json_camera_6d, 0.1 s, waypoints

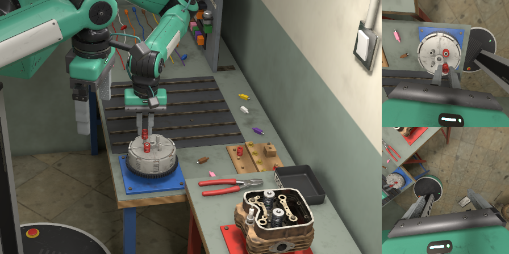R -176 -31 1162, -6 82 56, -20 54 -82, 110. L -127 8 1756, -6 83 55, -99 1 -11, 17. Base. Camera 1138, 5 -83 -56
{"right": {"position": [-0.176, -0.031, 1.162], "rotation": [0.978, 0.158, -0.133, -0.199, 0.543, -0.816], "gripper": 0.110}, "left": {"position": [-0.127, 0.008, 1.756], "rotation": [0.098, 0.554, -0.827, -0.994, 0.008, -0.112], "gripper": 0.017}, "base": [0.000, 0.000, 0.000]}

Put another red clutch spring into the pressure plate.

{"right": {"position": [-0.175, -0.032, 1.162], "rotation": [0.978, 0.157, -0.134, -0.199, 0.543, -0.816], "gripper": 0.110}, "left": {"position": [-0.127, 0.015, 1.760], "rotation": [0.097, 0.565, -0.819, -0.994, 0.008, -0.112], "gripper": 0.012}, "base": [0.000, -0.001, 0.000]}
